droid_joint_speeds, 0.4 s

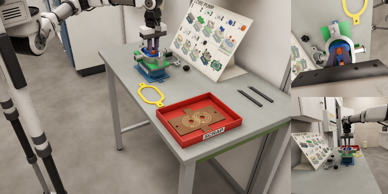R joints -27 99 85 102 80 93 35, 696 -206 123, 0 0 -100, -94 34 0, 19. Torso joints 606. Camera -76 -941 633, 56 58 -58, 70 -71 -3

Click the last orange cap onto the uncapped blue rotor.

[0.00, 0.00, 0.00, 0.00, 0.00, 0.00, 0.00, 0.71, 0.000]
